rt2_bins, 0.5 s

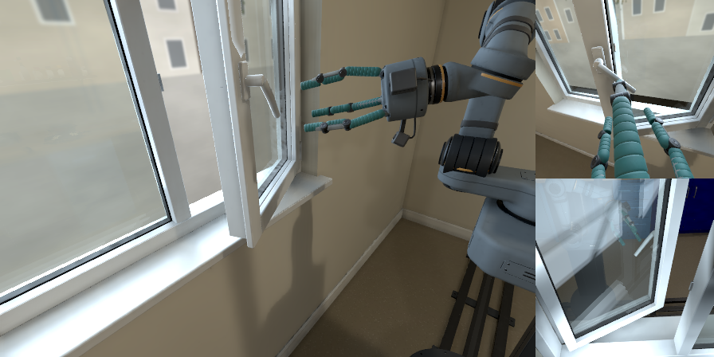R 466 334 1355, 90 40 -19, 43 -68 60, 80. Base. Camera 161 769 1459, 65 -62 -44, -72 -70 -6

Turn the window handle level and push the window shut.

0 145 120 134 117 86 133 95 128 128 128
